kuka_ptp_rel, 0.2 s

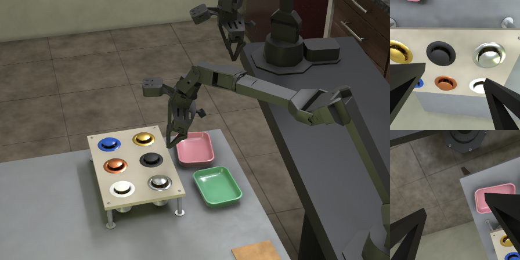R joints 51 9 78 -1 93 50, 316 -155 257, 0 -1 -100, -2 100 -1, 66. L joints 42 35 57 -12 70 35, 521 108 176, 37 -7 -93, 16 99 -2, 66. Camera 671 1409 1131, -13 -80 -58, -99 15 1

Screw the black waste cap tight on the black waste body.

END
